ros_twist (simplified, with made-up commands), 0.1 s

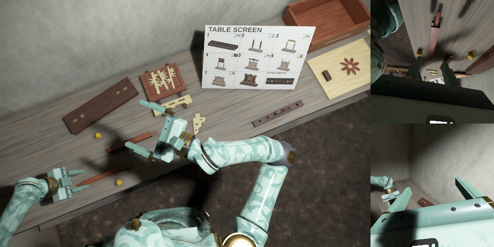R 438 -2 491, 50 86 -7, 80 -42 43, 110. L 351 275 109, 19 -57 -80, 98 20 8, 50. Base. Camera 233 -112 1212, 26 -2 -96, -10 -100 0

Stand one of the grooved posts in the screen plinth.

right_twist: {linear: {x: 0.000, y: 0.000, z: 0.000}, angular: {x: 0.00, y: 0.00, z: 0.00}}
right_gripper: {position: 0.110}
left_twist: {linear: {x: -0.009, y: -0.006, z: -0.060}, angular: {x: -0.18, y: 0.21, z: 0.19}}
left_gripper: {position: 0.050}
cmd_vel: {linear: {x: 0.000, y: 0.000}, angular: {z: 0.00}}
